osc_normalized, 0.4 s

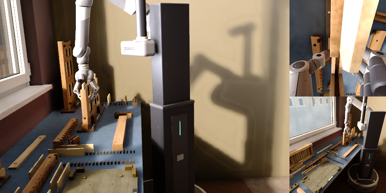R 300 337 172, -2 -4 -100, -52 -85 4, 40, tips 0 -33 176, 30 30 178, 0 31 178, -30 31 178. Base. Camera -1325 981 529, 82 -53 -21, -55 -83 -4

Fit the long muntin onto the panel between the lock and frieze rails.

[-0.002, -0.001, 0.351, 0.000, 0.000, 0.000, 0.48, 0.000, 0.000, 0.000, 0.000, 0.000, 0.000, 0.000, 0.000, 0.000, 0.000, 0.000, 0.000, 0.000, 0.000, 0.000]
